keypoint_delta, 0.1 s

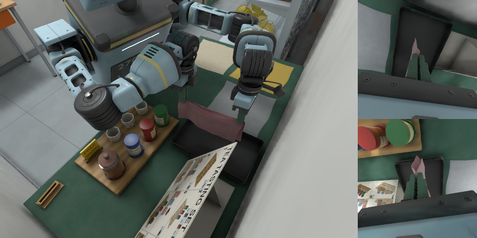R -7 564 540, -4 99 -14, 49 14 86, 3. L 183 561 435, -3 99 -15, -51 -14 -85, 2. Base. Camera 729, -3 78 62, 100 4 0

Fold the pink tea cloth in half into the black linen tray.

R512505485498498491495499482 L508504477498498490495499481 B500500500
